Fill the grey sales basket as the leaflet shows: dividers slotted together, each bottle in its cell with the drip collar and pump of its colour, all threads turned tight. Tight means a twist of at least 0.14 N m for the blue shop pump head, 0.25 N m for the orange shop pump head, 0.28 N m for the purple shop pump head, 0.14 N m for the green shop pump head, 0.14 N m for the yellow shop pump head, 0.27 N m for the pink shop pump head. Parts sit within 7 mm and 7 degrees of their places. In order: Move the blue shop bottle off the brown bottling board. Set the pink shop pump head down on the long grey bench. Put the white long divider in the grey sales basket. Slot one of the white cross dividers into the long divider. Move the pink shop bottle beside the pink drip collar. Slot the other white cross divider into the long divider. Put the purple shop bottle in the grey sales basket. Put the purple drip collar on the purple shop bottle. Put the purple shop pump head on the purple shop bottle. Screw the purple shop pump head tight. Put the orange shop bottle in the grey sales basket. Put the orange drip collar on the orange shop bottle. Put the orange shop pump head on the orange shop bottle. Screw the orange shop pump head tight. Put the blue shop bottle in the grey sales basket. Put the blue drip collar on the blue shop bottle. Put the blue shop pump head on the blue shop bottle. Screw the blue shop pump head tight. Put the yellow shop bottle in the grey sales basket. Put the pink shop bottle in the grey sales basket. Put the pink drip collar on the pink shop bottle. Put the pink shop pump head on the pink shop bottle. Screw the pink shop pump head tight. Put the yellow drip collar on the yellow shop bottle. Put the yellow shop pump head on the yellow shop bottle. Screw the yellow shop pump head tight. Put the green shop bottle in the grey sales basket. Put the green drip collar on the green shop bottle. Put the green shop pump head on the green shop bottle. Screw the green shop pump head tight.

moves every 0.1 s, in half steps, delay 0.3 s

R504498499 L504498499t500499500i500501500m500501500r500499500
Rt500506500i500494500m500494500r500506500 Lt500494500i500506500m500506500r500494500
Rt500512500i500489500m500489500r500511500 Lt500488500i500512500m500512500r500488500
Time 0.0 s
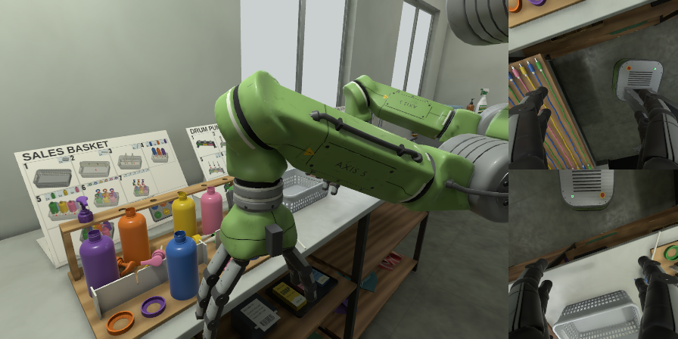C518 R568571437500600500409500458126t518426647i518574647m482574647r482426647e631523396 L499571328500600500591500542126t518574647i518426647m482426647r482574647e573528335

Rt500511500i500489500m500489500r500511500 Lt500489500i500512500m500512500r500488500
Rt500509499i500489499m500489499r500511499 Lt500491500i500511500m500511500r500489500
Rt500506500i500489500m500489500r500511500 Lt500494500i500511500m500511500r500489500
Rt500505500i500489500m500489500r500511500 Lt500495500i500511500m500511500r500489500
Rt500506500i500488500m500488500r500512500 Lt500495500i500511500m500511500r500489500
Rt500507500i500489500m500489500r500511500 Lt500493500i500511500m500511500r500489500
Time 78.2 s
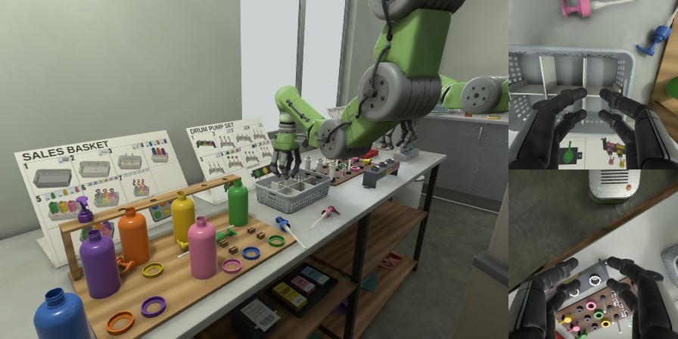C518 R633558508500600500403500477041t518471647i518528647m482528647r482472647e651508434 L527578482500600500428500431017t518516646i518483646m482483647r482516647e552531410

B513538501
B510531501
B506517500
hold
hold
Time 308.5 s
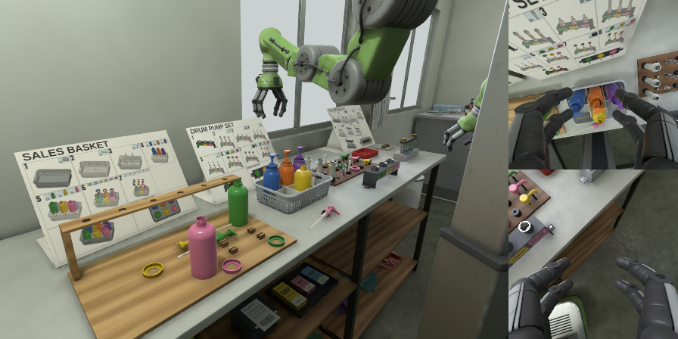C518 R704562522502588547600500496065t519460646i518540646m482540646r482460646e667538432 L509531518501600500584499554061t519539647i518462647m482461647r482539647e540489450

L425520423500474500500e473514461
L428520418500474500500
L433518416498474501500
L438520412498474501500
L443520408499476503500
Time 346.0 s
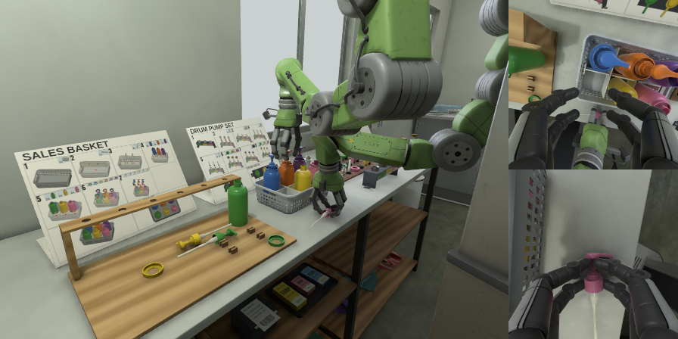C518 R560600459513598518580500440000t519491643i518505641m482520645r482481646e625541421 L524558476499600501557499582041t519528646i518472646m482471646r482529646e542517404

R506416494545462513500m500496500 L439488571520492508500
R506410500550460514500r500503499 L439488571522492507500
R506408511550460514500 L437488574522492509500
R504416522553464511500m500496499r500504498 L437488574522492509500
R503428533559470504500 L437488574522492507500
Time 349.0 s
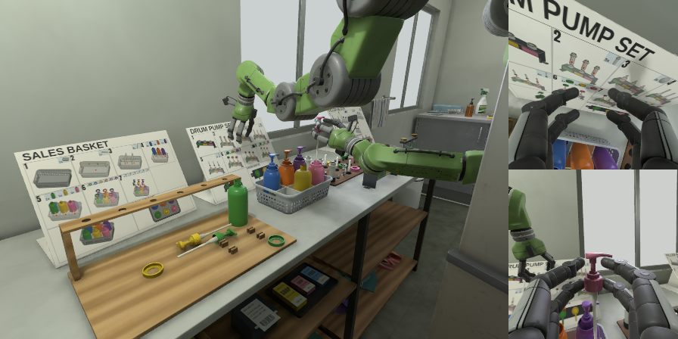C518 R559539500453474585587501549022t519481647i518519647m482520647r482480647e653543407 L485552523482590539545472585041t519528646i518472646m482471646r482529646e526512429

R501560497m500491497r500510497
R501574497
R501570497m500490497
R501560497
R501548497
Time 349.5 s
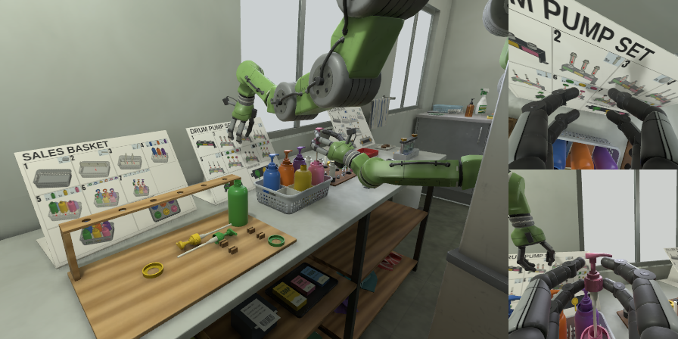C518 R559553500453474584587501549022t519481647i518519647m482520647r482480647e651545409 L485552523482590539545472585041t519528646i518472646m482471646r482529646e526512429

R501536497
R500518500m500490496
Rr500511496
hold
R501498497
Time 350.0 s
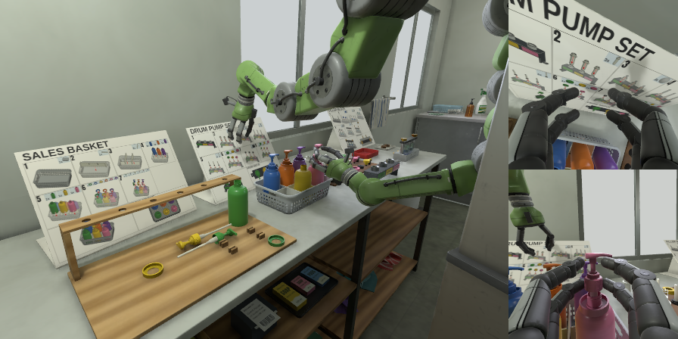C518 R559565500453474584587501549022t519481647i518519647m482520647r482480647e646545411 L485552523482590539545472585041t519528646i518472646m482471646r482529646e526512429

Rm500489497
hold
hold
R501500497
R500504500
R500508500
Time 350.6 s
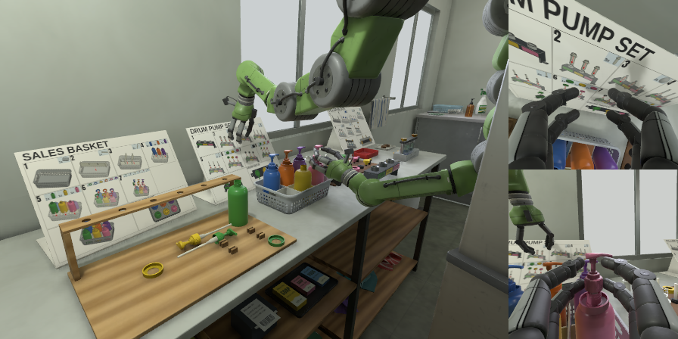C518 R559565500453474585587501549022t519481647i518519647m482520647r482480647e646545411 L485552523483590539545472585041t519528646i518472646m482471646r482529646e526512429

R502510499m500488496r500511496
R501512497
R501510497
R501506497
hold
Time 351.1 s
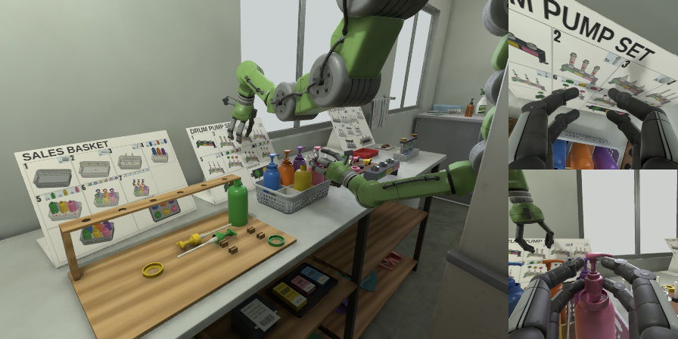C518 R559567500453474585587501549022t519481647i518519647m482520647r482481647e645546412 L485552523483590539545472585041t519528646i518472646m482471646r482529646e526512429

Rm500487496
Rr500512496
hold
hold
R502502499
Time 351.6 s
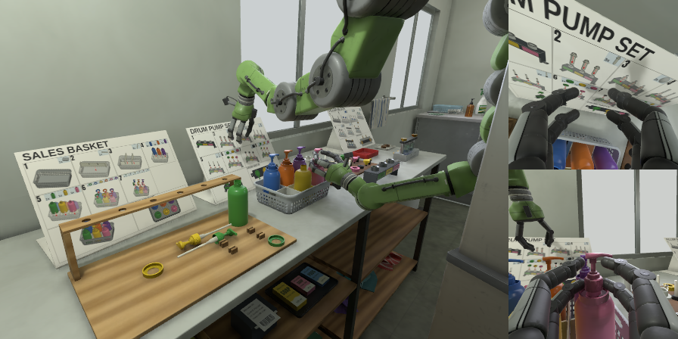C518 R559568500453474584587501549022t519481647i518519647m482520647r482480646e645546412 L485552523483590539545472585041t519528646i518472646m482471646r482529646e526512429

hold
Rm500486496
hold
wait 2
Rt500498500i500502500m500489496r500510497 L521498492500486494500t499501500
R501502497498500501500t500492500i500508500m500495497r500504498 L543500484498470488500t499497499i500505499m500505499r500495499
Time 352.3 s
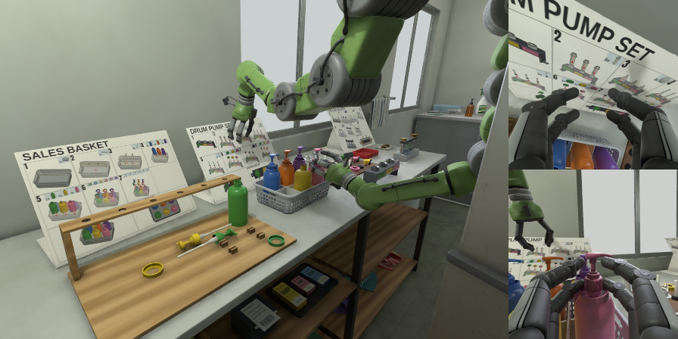C518 R559569500453474584587501549022t519481647i518519647m482520647r482480646e645546412 L485552523482590539545472585041t519528646i518472646m482471646r482529646e526512429

Rt500487499i500513500m500502497r500496498 L566500478496454482500t500500501i500500501m500501500r500499500
Rt500483500i500517500m500511498r500488499 L580498473496444478500t500497500i500505499m500505499r500495499
R502502499499500503500t500484500i500517500m500518499r500481499 L587500471496440476500t500501501i500498501m500498501r500502501
Rm500521500r500479500 L587502471495438474500
R501498497m500518500 L587502471495436474500
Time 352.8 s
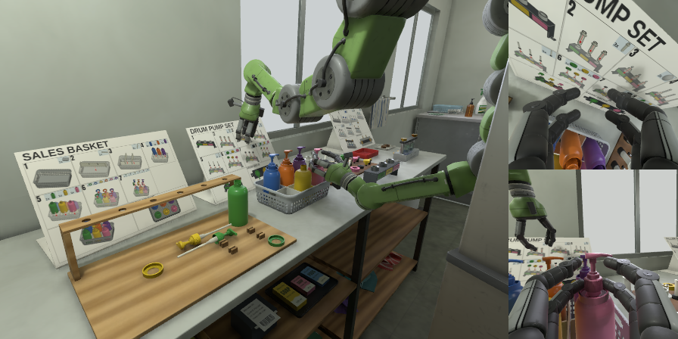C518 R559569500453474585587502549035t519474647i518525647m482520646r482479646e645546412 L493552520483592534524470592037t518527646i518474646m482474646r482526646e530513428

R502498495m500513500r500494501 L589500470495436474500
R510496480m500509500 L589502470494436479500
R521492463501500497500m500501501 L589502470491436482500
R525486457m500496502 L591500469490436484500
R524478460501500497500 L591500469491434486500
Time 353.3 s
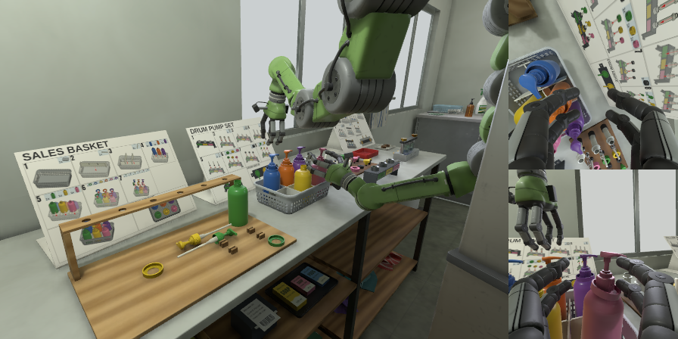C518 R559569499454474585587503549068t519458647i518542647m482545645r482457646e646546412 L519553511489597521456476587040t518528647i518472647m482472646r482528647e541516425

R520472474494494494500m500496501 L589502470489434487500
R515472488484484486500 L587502471489436487500
R513500500475476479500 L580500473491440486500
R512536504470470475500 L570500475491448488500e521492499
R511544502472474476500e502492465 L548502480493462492500e514490497
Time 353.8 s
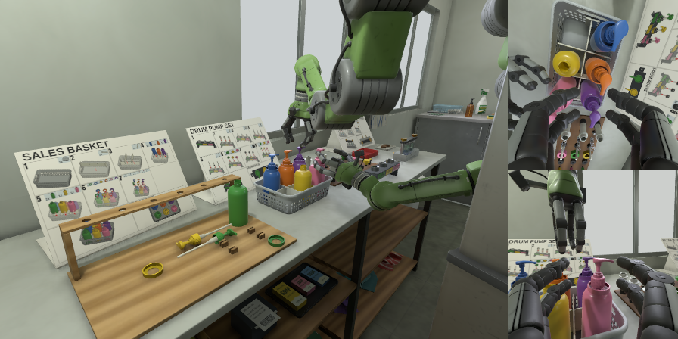C518 R565564490450480584586500552068t519458647i518542647m482543647r482458646e660542404 L544553502493599507412490546040t518528647i518472647m482472647r482528647e550517425

R511532500481484482500e496496478 L522504490496482495500e506494498
R504516501487488488500 L507504495499494498500
R504516505488490490500e471442502 L503504497499498498500e500502500
R506514506488490491500 L503504497499498498500
R503516503488486491500e457414516 L503500497
